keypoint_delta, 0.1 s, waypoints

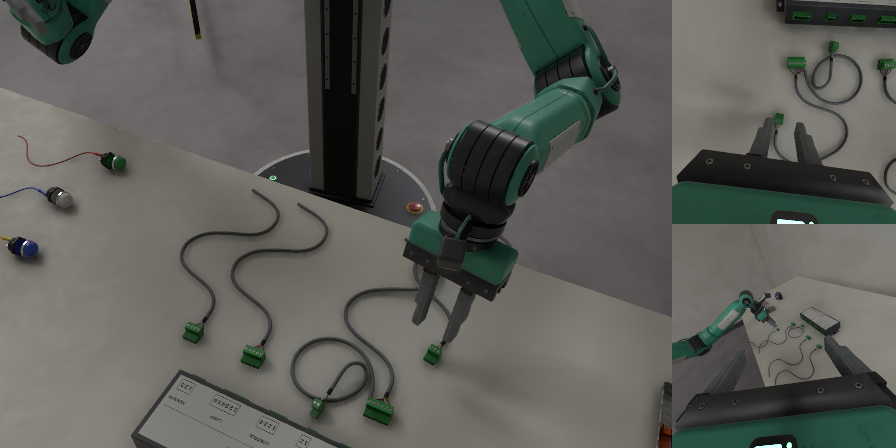R -298 374 726, 67 31 -67, -73 15 -66, 110. L 118 633 447, -20 94 -27, -81 0 58, 31. Camera 695, 0 72 69, 100 0 0

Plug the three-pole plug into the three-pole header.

R500500500 L511504505499500503498501502
